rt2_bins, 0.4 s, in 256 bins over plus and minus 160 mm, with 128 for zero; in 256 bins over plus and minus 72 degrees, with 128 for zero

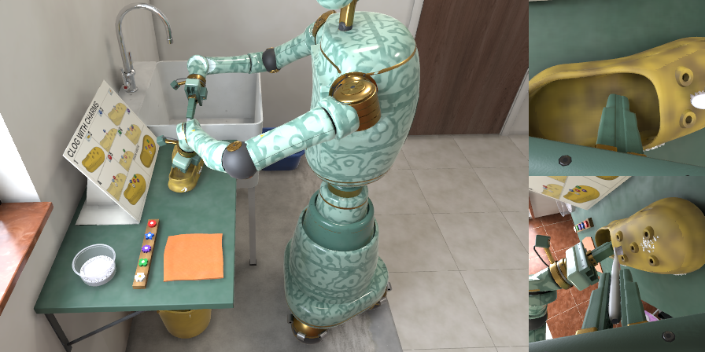R 551 -141 134, 11 86 -50, -2 -50 -87, 9. L 559 31 35, 24 -34 -91, -37 -90 24, 0. Base. Camera 303 1149 939, -1 -77 -64, -100 1 0

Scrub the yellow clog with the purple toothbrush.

0 128 122 126 128 128 128 254 128 128 128 128 128 128 255 128 128 128
